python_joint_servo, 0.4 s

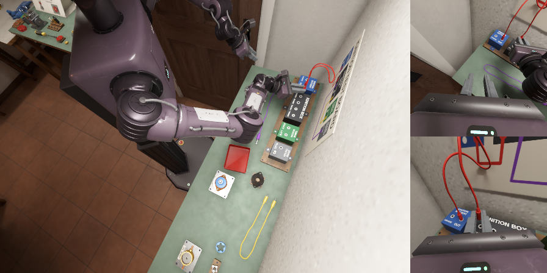R joints 58 7 -109 59 22 -66 -84, 679 -27 978, 92 -21 -34, -22 -97 0, 10. L joints 54 59 -72 120 -51 -48 -61, 509 170 1058, 61 -8 -79, -13 -99 0, 23. Torso joints 897. Base. Camera 237 -478 1759, -6 40 -91, 96 -22 -16
right.servo_j([1.015, 0.125, -1.906, 1.028, 0.391, -1.149, -1.471])
right.gripper.move(0.010)
left.servo_j([0.939, 1.021, -1.258, 2.101, -0.896, -0.837, -1.066])
left.gripper.move(0.023)
torso.move(0.897)
base.move(0.000, 0.000, 0.000)

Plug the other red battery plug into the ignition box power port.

right.servo_j([0.997, 0.107, -1.915, 0.981, 0.393, -1.126, -1.457])
right.gripper.move(0.000)
